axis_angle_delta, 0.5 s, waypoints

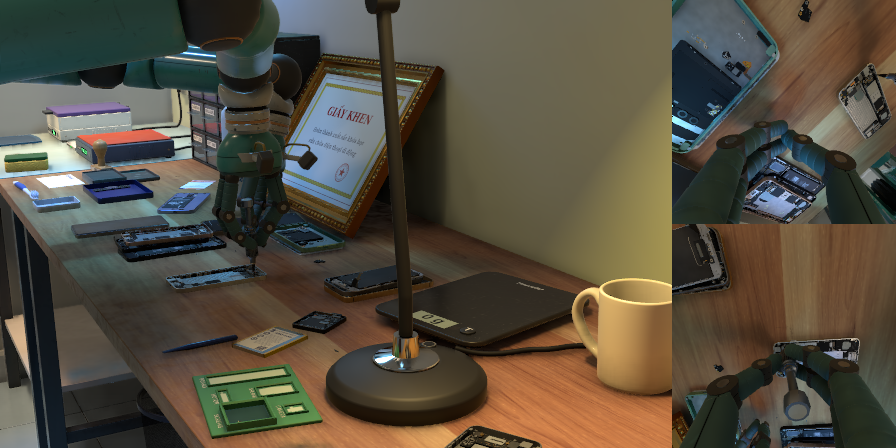R 511 -101 63, 1 0 -100, -100 3 -1, 3, tips 0 -9 145, 12 9 146, -12 13 146. L 563 42 38, -28 -12 -95, -70 -65 29, 0, tips 0 6 145, 12 -4 146, -12 -3 146. Base. Camera 71 -1256 391, 43 87 -25, 90 -45 -2

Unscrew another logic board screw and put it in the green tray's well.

right position: 0.1 0.2 -0.3; rotation: -0.01 0.00 1.00 46.0; gripper: 0.0; thumb: 0.0 2.0 -1.0; index: 0.0 -1.1 -0.5; middle: 0.0 -2.2 -1.0
left position: 0.0 0.0 0.1; thumb: 0.0 -0.2 -0.2; index: 0.0 0.2 -0.1; middle: 0.0 0.1 -0.1
base: 0.0 0.0 0.0
